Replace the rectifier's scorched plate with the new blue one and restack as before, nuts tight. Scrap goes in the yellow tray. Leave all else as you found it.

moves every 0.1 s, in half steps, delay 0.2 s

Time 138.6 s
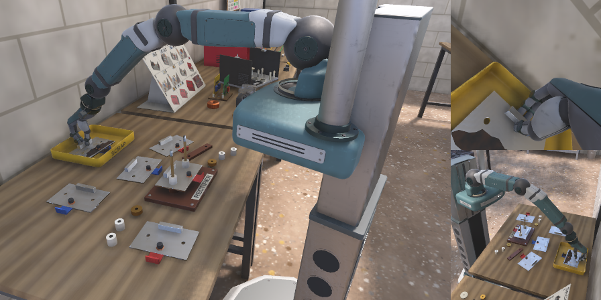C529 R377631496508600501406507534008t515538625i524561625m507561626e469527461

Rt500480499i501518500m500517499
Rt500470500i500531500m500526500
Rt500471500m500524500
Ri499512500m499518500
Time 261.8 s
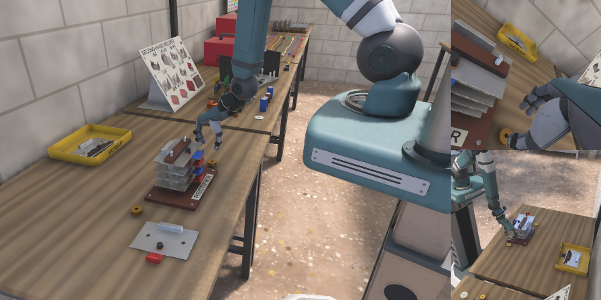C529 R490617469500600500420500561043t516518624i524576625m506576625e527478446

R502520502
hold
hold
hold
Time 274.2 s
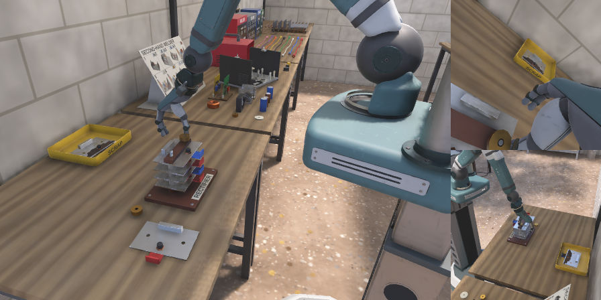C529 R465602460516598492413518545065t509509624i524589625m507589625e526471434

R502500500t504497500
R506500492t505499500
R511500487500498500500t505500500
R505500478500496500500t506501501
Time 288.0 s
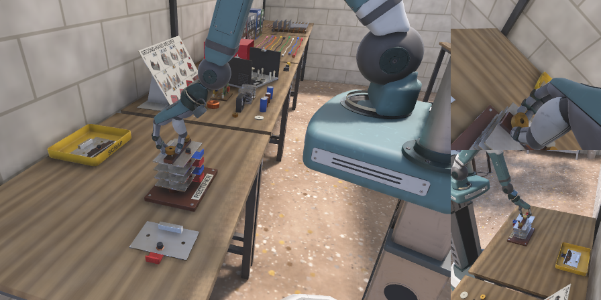C529 R467599431500600501403499524021t515528624i523564625m507564625e528465419

Rt501510498i499495499m500495498
Rt500499500i500499500m500499500
Rt500498500i500502500m500502500
Rt500496500i500504500m500504500
Rt500491500i500511500m500513500
Rt500478500i500522500m500525500
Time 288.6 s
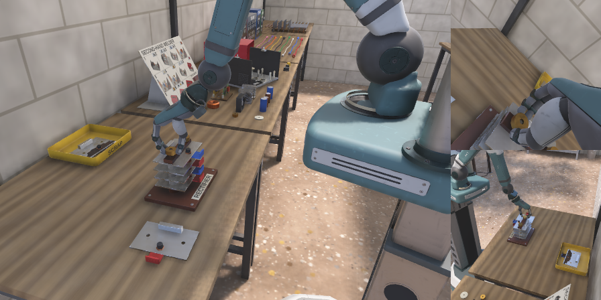C529 R466599431499600501403499524025t515525624i524566625m507565625e527465419

Rt500481500i500520500m500521500
Rt500488500i500512500m500512500
hold
hold
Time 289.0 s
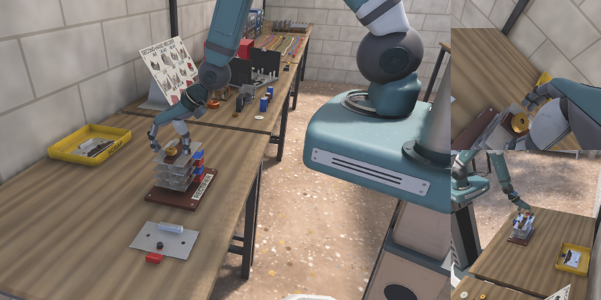C529 R466599431499600501403499524067t515506624i524587626m507588625e527465419

R492502502498500494500
R480508503495500482500
R468510504493500476500
R464508506493500478500
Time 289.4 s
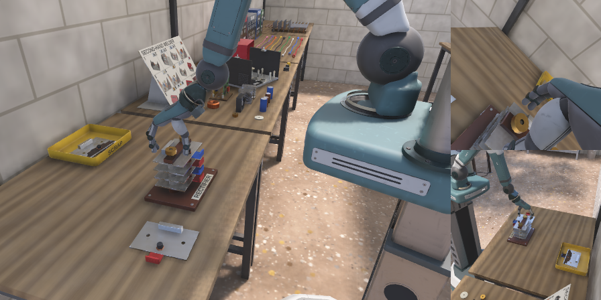C529 R466600431503600500403502524071t515504624i524589626m507590626e527465419

R466506500495498484500
R471502489498496492500
R471500487
R468498492500498502500t501506501
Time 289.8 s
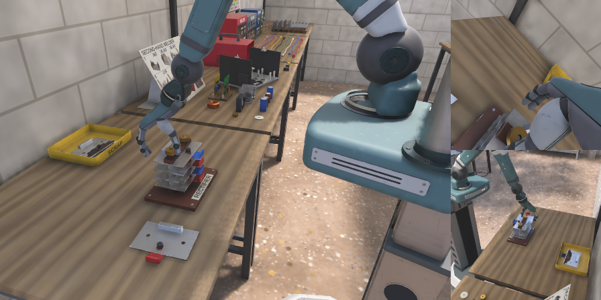C529 R460602431517598496404518523075t514500624i524589626m507590626e523469420

R470498505t500508501
R477498513t497510501
R485498521500502500500t495510500
R497500526500504500500t491508500
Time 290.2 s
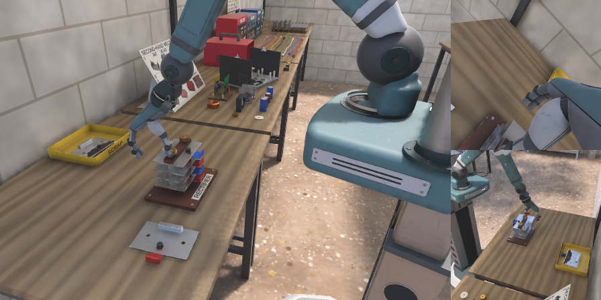C529 R454602430517598496404518522075t521500624i524589626m507590626e521471419

R507500528500506502500
R519502527500504500500t486502500
R527504517500502500500t486496499
R532502508502502500500t490491499
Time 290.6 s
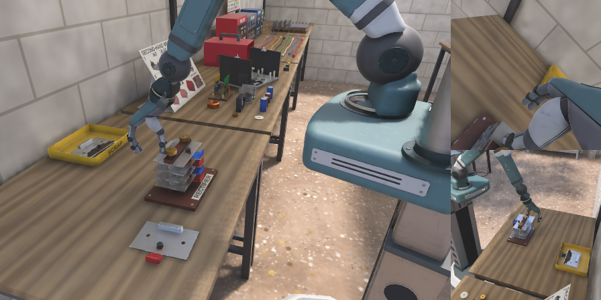C529 R453601435517598495405518526060t520514625i524589626m507590626e521471421

R530500497t494488499
R525500487500498500500t499488500
R513502481500496500500t504493500
R501500476500494500500t507497501
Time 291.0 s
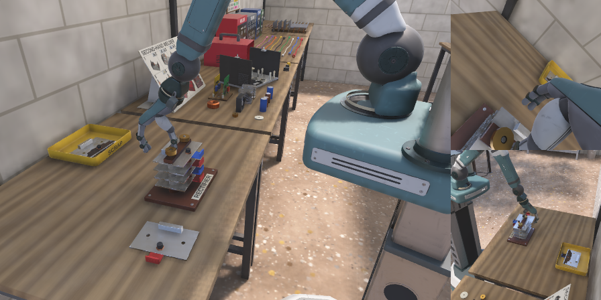C529 R459601436517598495405518527068t507507624i524589626m507590626e522470422

R491500474500494500500t507500501
R483500475500494500500t508502501
R475500481500496502500t509505501
R470498491500498502500t507508501
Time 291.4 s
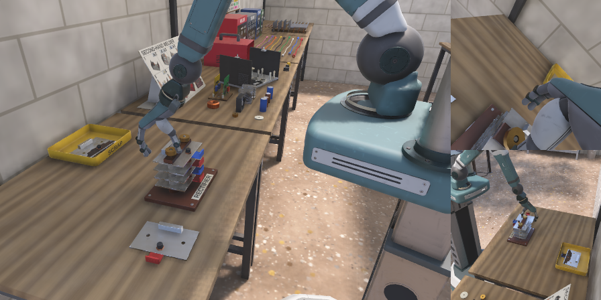C529 R459602431517598496404518523076t510498624i524589626m507590626e523469420

R470500503t504511501
R477500513t500511501
R487500521500502500500t497510500
R497500526500504500500t495507500
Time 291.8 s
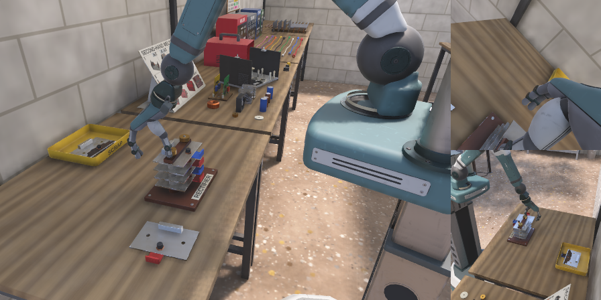C529 R454602430517598496404517522073t521501624i524589626m507590626e521471419

R507500528500506500500t491504500
R517500527500506500500t489499500
R525502519500504500500t489494500
R532502510500502500500t491489499
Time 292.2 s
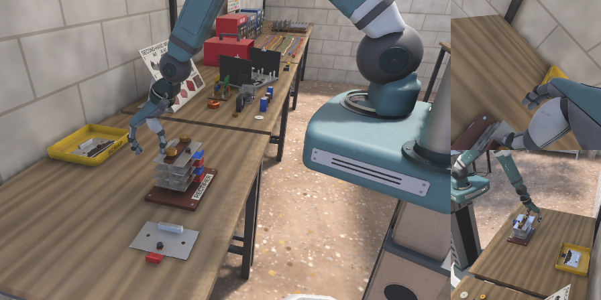C529 R453602435517598495405518525059t521515625i524589626m507590626e520472421

R532502498t494486499
R525502487t499485499
R515502479500496500500t502487500
R503500474500494500500t505490500
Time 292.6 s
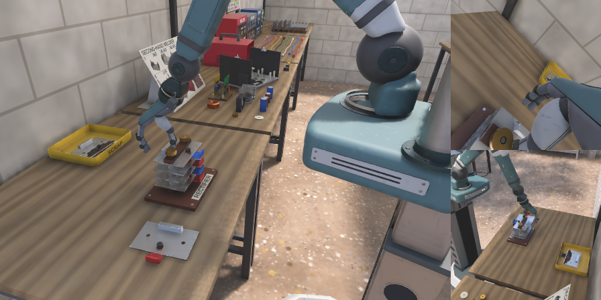C529 R459602436517598495405518527065t508509624i524589626m507590626e522470422

R493500476500494500500t507495501
R483500477500494500500t506499501
R477500483t506503501
R472500491500498500500t504506501
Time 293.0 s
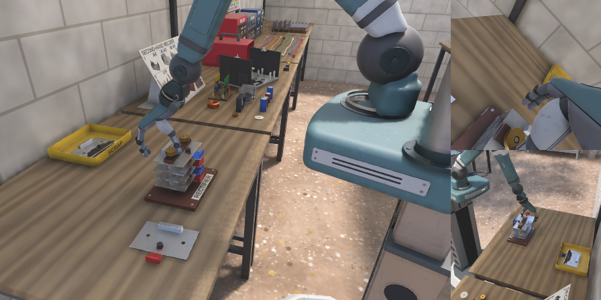C529 R459602431517598496404518523079t512496623i524589626m507590626e522469420

R474500501t503509501
R477500511t500511501
R485500521500504500500t497511501
R495500528500506500500t494511500
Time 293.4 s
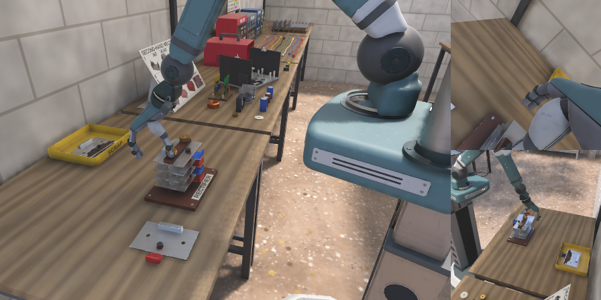C529 R454602430517598496404518522078t521496624i524589626m507590626e521471419

R507500528500506500500t491509500
R517502527500504500500t489508500
R527504521502502500500t484502501
R533504512t484494501
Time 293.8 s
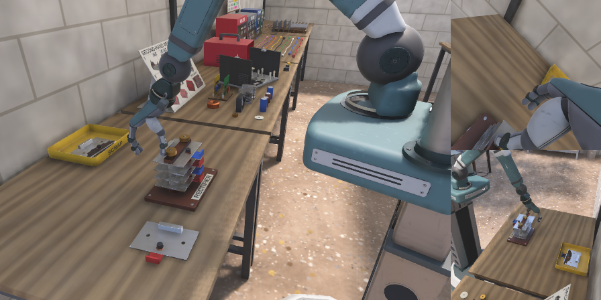C529 R453601435517598495405518526063t530511624i524589626m507590626e520472421

R528504499500500500500t483488500
R516502495500500500500t489485499
R506502496t495487499
Rt504494500
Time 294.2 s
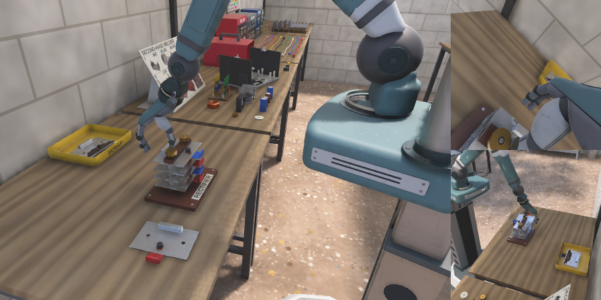C529 R458602437517598495406518528064t508511624i524589626m507590626e522470423

Rt508499501
R504500496t508501501
R509500488500498500500
R509500480500496500500t505501500
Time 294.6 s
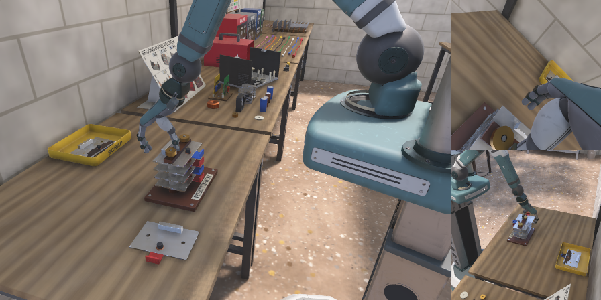C529 R459602437517598495405518527072t511503624i524589626m507590626e522470422

R501500474500494500500t506501500
R491500474500494500500t507502501
R481500475500494500500t508504501
R475498483t508507501
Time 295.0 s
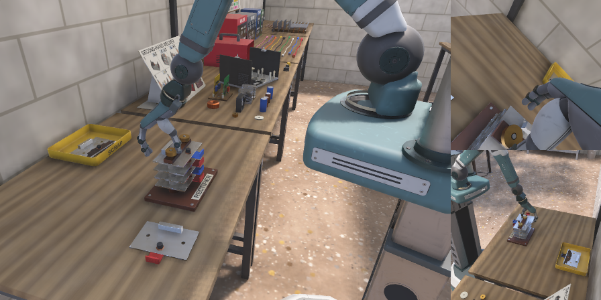C529 R460602433517598496405518524074t511501624i524589626m507590626e523469421

R470500493500498500500t506509501
R472500503t502510501
R477500511500502500500t498510501
R487498519500504502500t496508500
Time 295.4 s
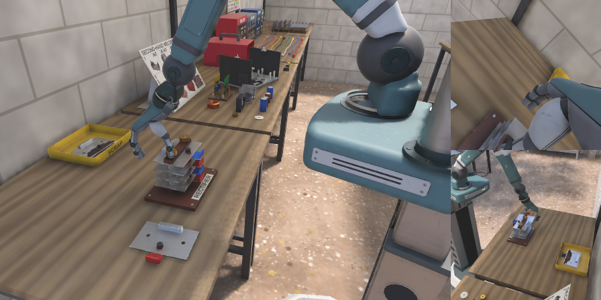C529 R455602430518598496404518521074t521501624i524589626m507590626e521471419

R497500526500506502500t494505500
R507500528500506500500t492502500
R517502527500506500500t489498500
R527502519500504500500t489494499
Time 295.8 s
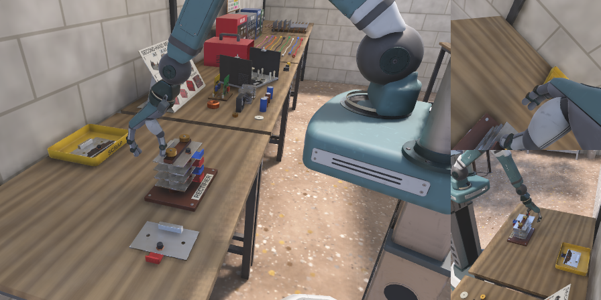C529 R453602433516599496405517525062t523512625i524589626m507590626e520472420

R532502510t491489499
R530502497t495486499
R525500487t500485500
R515500481500496500500t503487500
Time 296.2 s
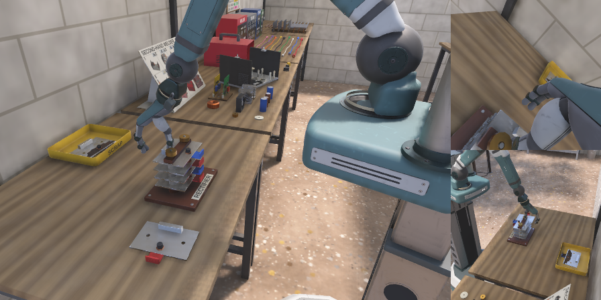C529 R457602437517598495405517527061t509513624i524589626m507590626e521471422

R505500474500494500500t506491500
R493500474500494500500t507495500
R483500477500494500500t506499500
R475500483t505502500
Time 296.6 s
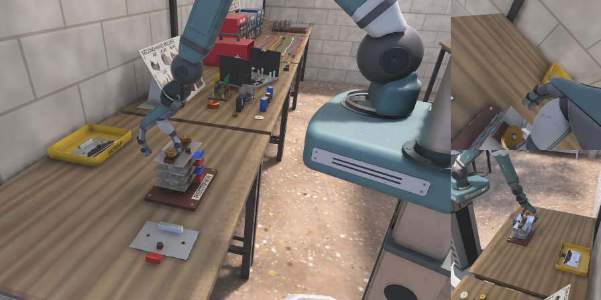C529 R460602433517599496405517524077t511498624i524589626m507590626e522470421

R472500491500498500500t503505501
R472500501t501507501
R477500511t499509501
R485500521500504500500t497510501
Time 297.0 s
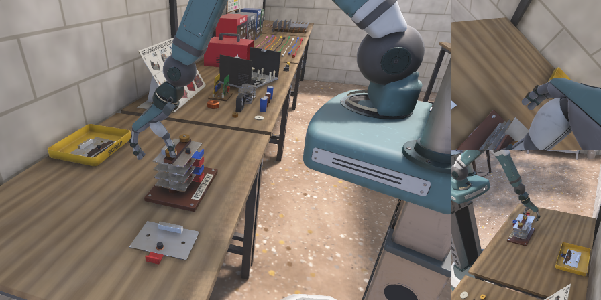C529 R455602429517598496404517522079t519496624i524589626m507590626e521471419

R497500528500506500500t494511500
R507502528500506500500t490509500
R517502527500504500500t488508500
R525504521500502500500t483503501
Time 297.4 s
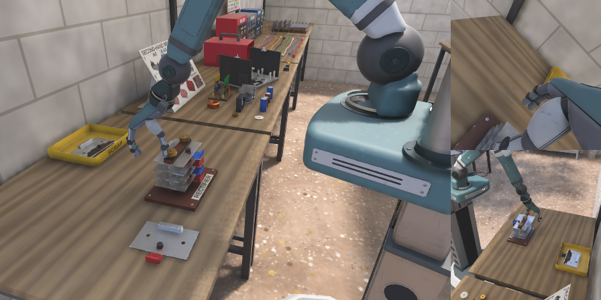C529 R453602433517598495405517525071t530503624i524589626m507590626e520472420

R533504512t482494500
R532504496t483489500
R527504483t488485499
R515502477500496500500t495488499
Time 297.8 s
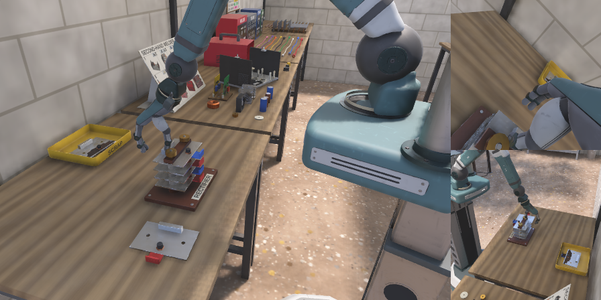C529 R457602438517598495406518528059t513515624i524589626m507590626e521471423

R503500474500494500500t502493500
R493500474500492500500t508498501
R483500475500494500500t510501502
R475500481500496500500t511504502
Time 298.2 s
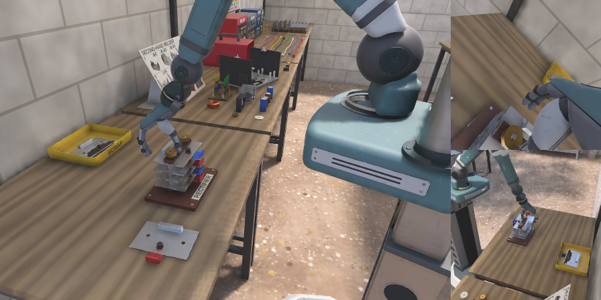C529 R460603433517598496405517525073t506501623i524589626m507590626e522470421

R468498490500498500500t513507502
R468498500t514512502
R469498513t512516502
R479500523500504500500t502515501
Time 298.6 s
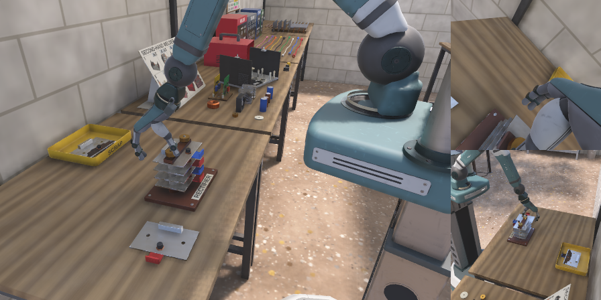C529 R456603429517598496404518521081t516494624i524589626m507590626e521471419

R489498527500506500500t499509500
R491494528t495505499
R493488526500504500500t494497500
R499480524500506500500t495493500
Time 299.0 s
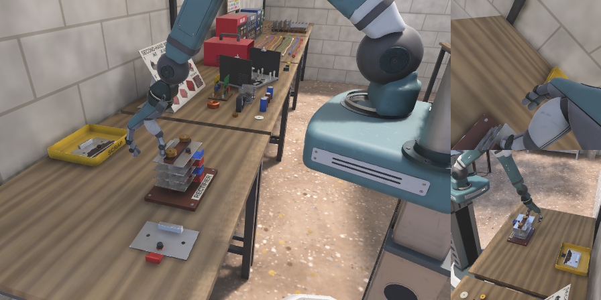C529 R452602434517598496404518524064t521511625i524589626m507590626e519472420

R509470518
R525472517500504500500t498496500
R541482520500506500500
R541494520500506500500
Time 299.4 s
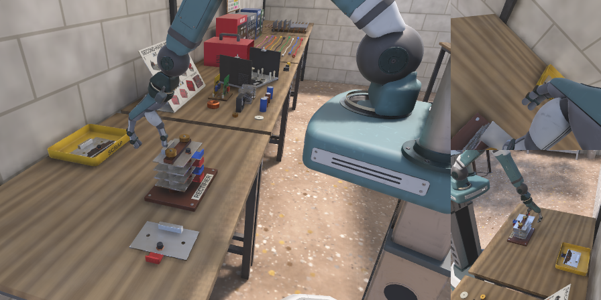C529 R452598438517598495405518527069t516505625i524589626m507590626e522471422

R521498513500504500500
hold
R500500500
hold
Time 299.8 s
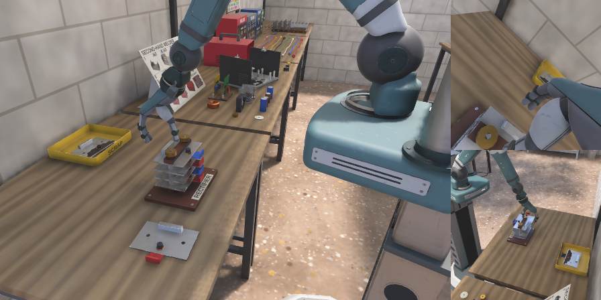C529 R458596441516598495406517530071t515504625i524589626m507590626e526467423

R502492500t500488500i500513500m500513500
R500476500t500484499i500517499m500517500
R506454502t500487498
R514430507500502500500
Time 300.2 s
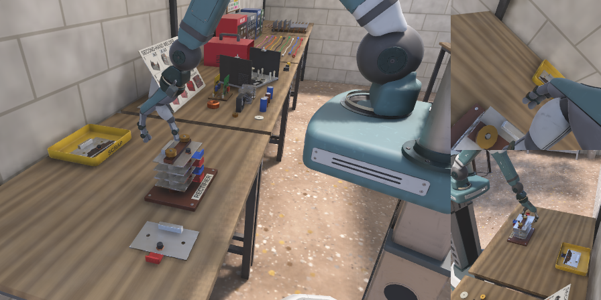C529 R459595441517598495406518530086t515497625i524598626m507597626e526467423

R531416516500506500500
R553412527500510500500
R564418533500512500500
R566428533500514500500
